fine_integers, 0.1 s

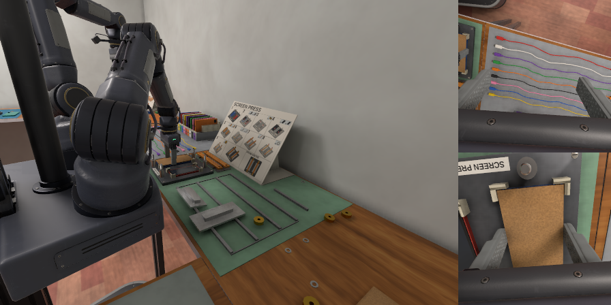R 387 191 32, 0 0 -100, 18 98 0, 71. L 321 482 365, 0 0 -100, 0 100 0, 110. Base. Camera -60 -624 408, 66 66 -35, 72 -69 4
38673,19104,3223,-2868,-31275,6,7114,32062,48181,36450,2,-31397,20,11000,0,0,0

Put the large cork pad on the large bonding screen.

38690,19123,3242,-2869,-31274,9,8614,32087,48181,36442,2,-31407,5,11000,1,1,0
